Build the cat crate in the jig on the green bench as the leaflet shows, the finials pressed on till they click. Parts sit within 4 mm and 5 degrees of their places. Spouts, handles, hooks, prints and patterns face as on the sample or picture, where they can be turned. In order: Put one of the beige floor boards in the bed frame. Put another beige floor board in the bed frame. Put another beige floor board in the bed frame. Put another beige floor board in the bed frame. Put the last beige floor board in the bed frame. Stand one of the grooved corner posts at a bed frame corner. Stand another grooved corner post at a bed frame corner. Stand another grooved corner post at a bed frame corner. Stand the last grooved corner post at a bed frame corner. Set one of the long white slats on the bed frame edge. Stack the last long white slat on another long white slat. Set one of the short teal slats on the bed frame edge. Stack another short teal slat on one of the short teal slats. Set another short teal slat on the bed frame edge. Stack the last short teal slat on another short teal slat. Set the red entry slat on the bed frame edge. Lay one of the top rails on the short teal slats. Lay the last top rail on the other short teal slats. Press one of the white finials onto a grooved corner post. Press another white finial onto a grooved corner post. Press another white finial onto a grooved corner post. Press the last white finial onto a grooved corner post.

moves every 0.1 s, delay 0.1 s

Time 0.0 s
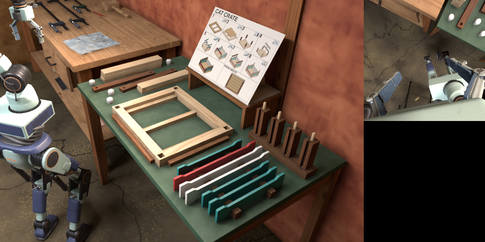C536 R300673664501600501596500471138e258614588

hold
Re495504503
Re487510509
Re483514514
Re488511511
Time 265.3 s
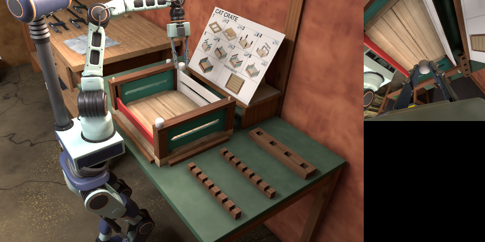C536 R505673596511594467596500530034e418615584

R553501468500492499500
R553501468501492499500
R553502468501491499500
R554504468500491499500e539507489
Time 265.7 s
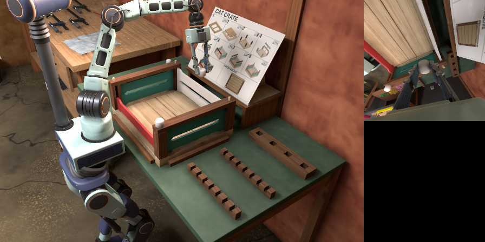C536 R528673582514594469591500541034e434617582

R550512470500492499500
R545523473501493498500
R534529480501494498500
R521529489500496499500e514513506
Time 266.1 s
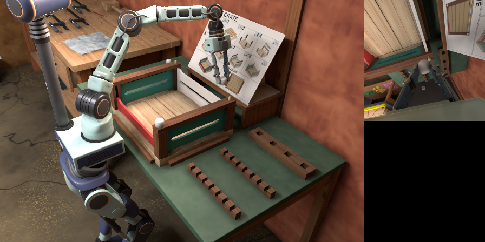C536 R549678568518594471585500552034e450621578

R510523496e506512510
R503515500e501507507
R500506500
R500502500
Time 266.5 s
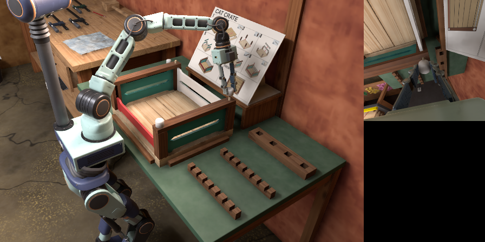C536 R555688565520594471583499555034e454626580

hold
hold
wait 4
R500501500
R501503500
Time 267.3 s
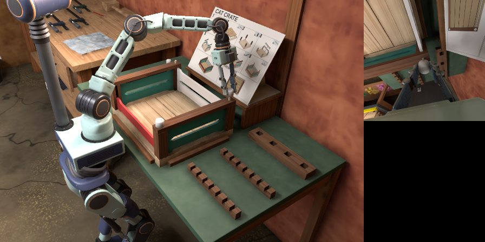C536 R555688565520594471584499555034e454626581

R501505500
R501505500
R501505499
R500505499
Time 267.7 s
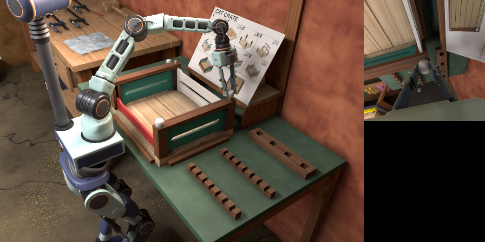C536 R556690565520594471583499555034e455626581

R500505500
R500504501
R500505500
R500505500
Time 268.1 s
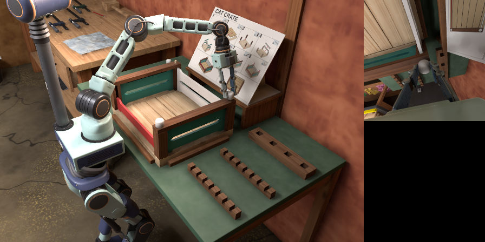C536 R556692565520594471583499555034e455627581

R500504500
hold
hold
hold
R500503500
